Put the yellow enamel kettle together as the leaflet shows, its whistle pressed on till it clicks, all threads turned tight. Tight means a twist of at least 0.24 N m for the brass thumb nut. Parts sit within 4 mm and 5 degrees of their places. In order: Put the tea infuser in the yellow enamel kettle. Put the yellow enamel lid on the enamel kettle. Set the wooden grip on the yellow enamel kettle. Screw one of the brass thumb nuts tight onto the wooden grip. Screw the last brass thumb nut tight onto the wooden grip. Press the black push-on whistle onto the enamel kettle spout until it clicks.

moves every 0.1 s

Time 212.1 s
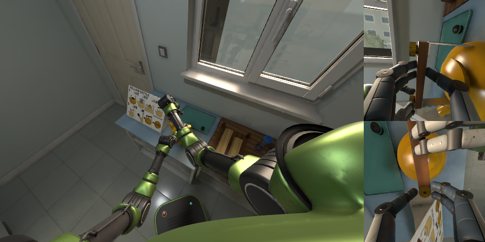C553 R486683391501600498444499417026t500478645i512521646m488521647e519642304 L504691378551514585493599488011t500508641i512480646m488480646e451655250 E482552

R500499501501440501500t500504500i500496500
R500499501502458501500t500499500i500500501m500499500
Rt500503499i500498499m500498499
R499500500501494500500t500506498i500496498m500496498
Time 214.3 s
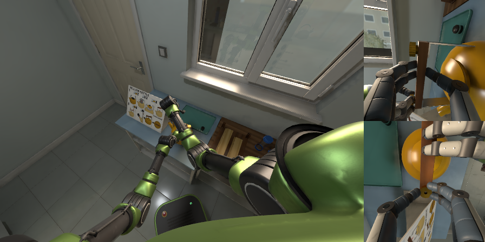C553 R486683391501600500460500409013t500485643i512514645m488516646e521644302 L503691378551514585493599488011t500508641i512480646m488480646e451655250 E482552

R499498500500507500500
R499499500500507500500i500482492m500476489
R499499500500508500500
R499499500500512500500
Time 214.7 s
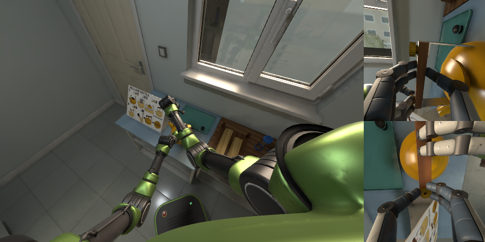C553 R486683391501600499453500412012t500485643i512512645m488517646e520643303 L503691378551514585493599488011t500508641i512480646m488480646e451655251 E482552

R499499500500516500500i500485494m500475489
R499498501501519500500
R498498501501519500500
R498499501501516500500
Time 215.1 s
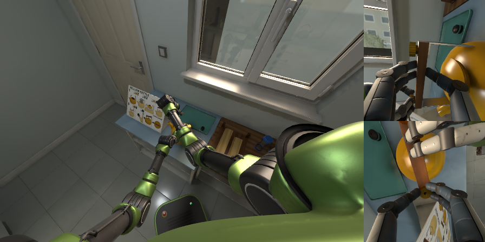C553 R486683391501600499434500425012t500485643i512511645m488517646e518641305 L503691378551514585493599488011t500508641i512480646m488480646e451655251 E482552

R499499501500511500500
R499499501500509500500
R499499501500508500500
R499499501500507500500
